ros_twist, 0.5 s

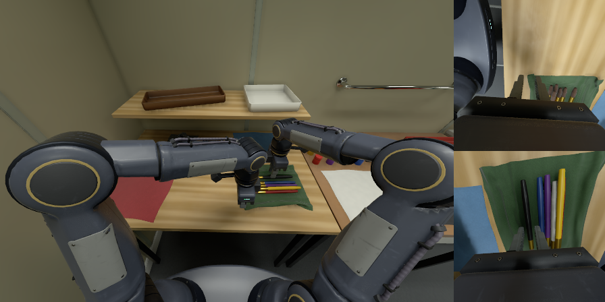R 477 -198 42, 0 0 -100, -100 0 0, 22. L 330 -55 67, 0 1 -100, 100 0 0, 24. Base. Head 0 42. Camera 56 -1 549, 74 0 -67, 0 -100 0

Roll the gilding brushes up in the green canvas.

right_twist: {linear: {x: 0.001, y: 0.003, z: -0.033}, angular: {x: 0.00, y: -0.01, z: 0.03}}
right_gripper: {position: 0.022}
left_twist: {linear: {x: 0.000, y: 0.000, z: 0.000}, angular: {x: 0.00, y: 0.00, z: 0.00}}
left_gripper: {position: 0.024}
cmd_vel: {linear: {x: 0.000, y: 0.000}, angular: {z: 0.000}}
head: {pan: 0.00, tilt: 0.00}
